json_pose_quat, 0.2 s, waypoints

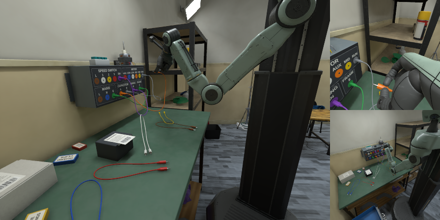R 194 -617 1136, 17 -51 -85, -91 -41 7, 0, tips 23 43 128, 25 67 131, 8 54 76, -13 51 68. Base. Camera 868 90 1173, -69 -67 -28, -69 73 -3
{"arm": {"position": [0.194, -0.617, 1.136], "rotation": [0.177, 0.812, -0.513, 0.215], "gripper": 0.000, "thumb": [0.023, 0.043, 0.128], "index": [0.025, 0.067, 0.131], "middle": [0.008, 0.054, 0.076], "ring": [-0.013, 0.051, 0.068]}, "base": [0.000, 0.000, 0.000]}

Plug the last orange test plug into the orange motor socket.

{"arm": {"position": [0.209, -0.685, 1.129], "rotation": [0.176, 0.768, -0.580, 0.207], "thumb": [0.024, 0.052, 0.123], "index": [0.027, 0.056, 0.125], "ring": [-0.013, 0.050, 0.068]}}
